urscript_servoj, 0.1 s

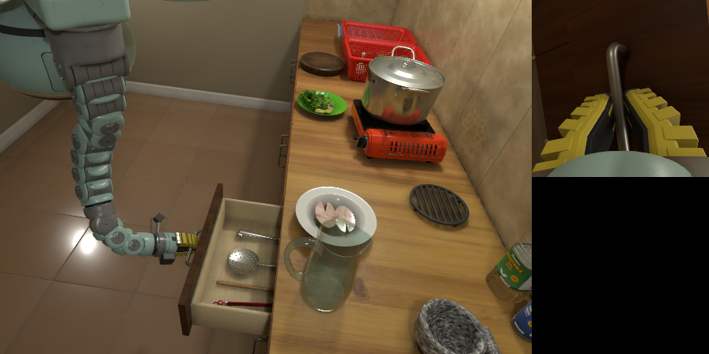R joints -1 -7 9 15 104 -24 -34, 361 129 68, 26 88 -39, 30 32 90, 6. Torso joints 619. Camera 972 -169 932, -56 52 -65, 62 78 9
servoj([-0.0180, -0.1253, 0.1637, 0.2646, 1.8080, -0.4105, -0.5970])
rq_move(237)
set_torso([0.619])

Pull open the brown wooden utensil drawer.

servoj([0.0630, -0.1274, 0.2216, 0.2322, 1.8707, -0.4758, -0.7315])
rq_move(252)
